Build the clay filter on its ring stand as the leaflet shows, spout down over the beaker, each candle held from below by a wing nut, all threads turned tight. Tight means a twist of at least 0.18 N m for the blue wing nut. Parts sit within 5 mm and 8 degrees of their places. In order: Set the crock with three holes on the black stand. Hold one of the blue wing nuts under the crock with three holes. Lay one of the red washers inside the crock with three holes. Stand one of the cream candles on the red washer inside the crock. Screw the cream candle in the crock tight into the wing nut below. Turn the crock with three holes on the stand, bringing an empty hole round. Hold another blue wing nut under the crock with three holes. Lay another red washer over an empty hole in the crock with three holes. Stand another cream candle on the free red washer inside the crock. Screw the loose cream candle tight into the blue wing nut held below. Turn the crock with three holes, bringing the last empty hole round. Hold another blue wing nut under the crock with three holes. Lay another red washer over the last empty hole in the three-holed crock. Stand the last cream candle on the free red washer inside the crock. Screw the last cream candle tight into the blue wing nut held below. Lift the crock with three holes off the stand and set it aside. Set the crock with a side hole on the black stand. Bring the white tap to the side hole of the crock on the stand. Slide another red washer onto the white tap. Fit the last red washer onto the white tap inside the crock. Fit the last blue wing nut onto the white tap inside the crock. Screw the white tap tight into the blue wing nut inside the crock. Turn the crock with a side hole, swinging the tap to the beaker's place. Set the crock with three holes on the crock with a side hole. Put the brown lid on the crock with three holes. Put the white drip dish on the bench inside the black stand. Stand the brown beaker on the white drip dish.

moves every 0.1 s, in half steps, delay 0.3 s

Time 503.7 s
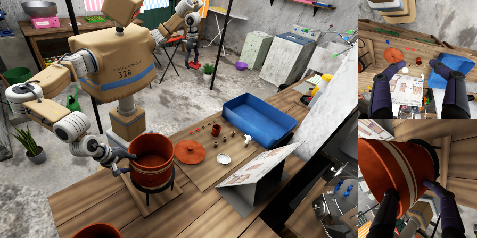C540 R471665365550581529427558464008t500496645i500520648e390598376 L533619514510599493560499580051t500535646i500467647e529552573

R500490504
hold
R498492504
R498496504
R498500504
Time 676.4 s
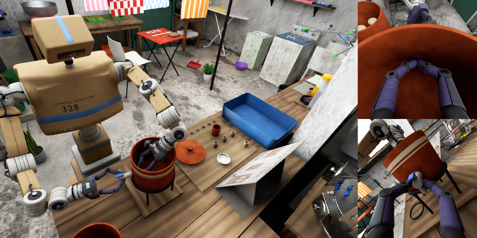C540 R458681361591493541535565432014t500485645i500515646e354680369 L477676370435570470458499591000t500507645i500493646e482621439

Rt500506498i500491497 Lt500495497i500509496
Rt500499500i500501500 Lt500501500i500499500
Rt500497500i500503500 Lt500504500i500497500
R499496504t500495500i500505500 Lt500505500i500495500
Rt500490500i500509500 Lt500509500i500492499
Ri500510500 Lt500507501i500493500
Rt500495500i500506500 Li500496500
Ri500502500
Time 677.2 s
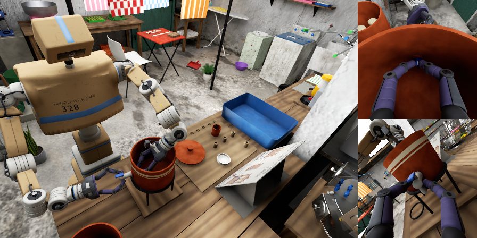C540 R458681361591493541535565433030t500476646i500523646e354680369 L477675370435570470458500591012t500515645i500486646e482621439

hold
R496496502 L497494506
R486498495503500503500 L502484507
R471500489 L505468510
R457502484 L506446511500500497500
R447502480 L507424513
R446500479 L505406510
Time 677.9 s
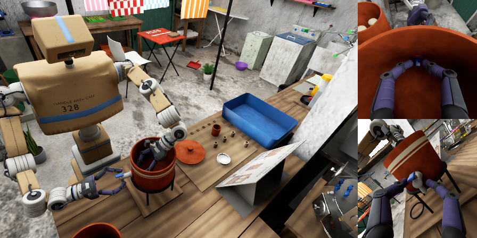C540 R457681360591494541534566433037t500473646i500527646e352680368 L477674370435570470458500591018t500517646i500483646e482619440

R447496483497498497500 L503396508
R446484493480490492500e459476464 L500402508
R448474503460482484500e455456446 L499422510499504499500t500506500i500494500
R446470507439474478500e461430433 L495456514488520486500e502472513
R448468506427470472500e474408429 L491488521477538475500e509464522
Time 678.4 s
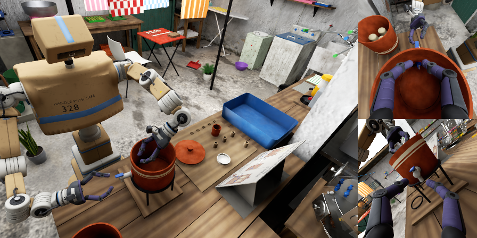C540 R444682355591494542536565432037t500473646i500527646e342680364 L480652371436571470458500591018t500517646i500483646e481607442

R449466507421466472500e484394433 L491500527472550468500e508462524
R449468507420464474500e488392442 L492502529471558464500
R451468508420462477500e494390453 L491502527469562463500
R451468508420462480500e493390463 L491502524471562461500
R452466510419462484500e491392472 L492502523472562463500
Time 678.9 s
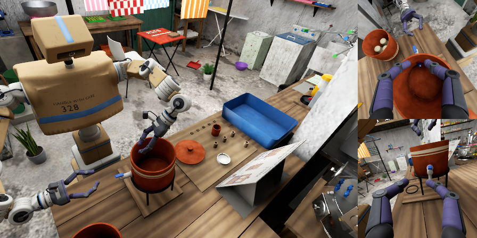C540 R428674356575510565565501424037t500473646i500527646e333659348 L479645375444580477494523597029t500523646i500477646e482597448

R451464511416460487500e487388479 L491502524475564463500
R449464513418458491500e486386489 L492502523478564462500
R447462513416456495500e484384496 L492500523478566462500
R445464514419460501500e485390508 L492502523479566464500
R442460517417460507500e486380517 L494502521483568462500e470474502
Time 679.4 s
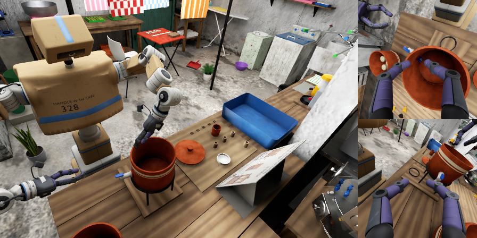C540 R415667358556551566581448472037t500473646i500527646e327631342 L477647380462591484557537574029t500523646i500477646e479585454

R440458517418460514500e491370530 L494500521486566462500e472480498
R431456518419462522500e496362548 L492506523488568461500e476486502
R421450519424468530500e500356566 L492502523489568462500e480484506
R414448521432474534500e504362583 L492502523492568462500e483486506
R418452516447482533500e502388582 L492504523493568461500e489490506
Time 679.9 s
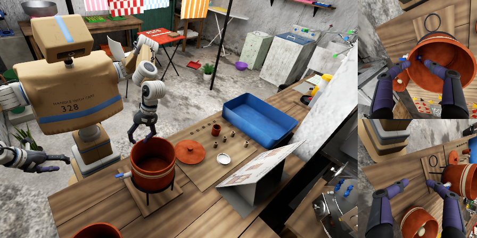C540 R400660360535587534582454534037t500473646i500526646e321600348 L476648385483597485594521527029t500523646i500477646e472577458

R430458513464488529500e502422568 L492504523496568458500e489486509
R462476508484496517500e508462535 L492504523500566459500e489486509
L492506523502566460500e486484512
L492512520502558463500
R502496504 L493520516502542472500e494496503
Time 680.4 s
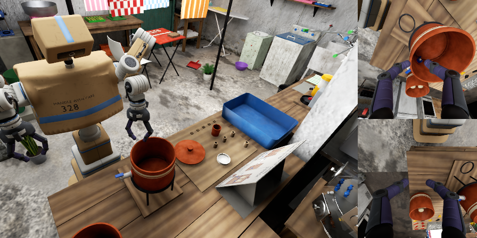C540 R380650362508599492579498561037t500473646i500526646e319576365 L475649390508598482593486466029t500523646i500477646e469573461

L496536513501524484500e512514490
L499554507
L502566504
L502570504
L500564503
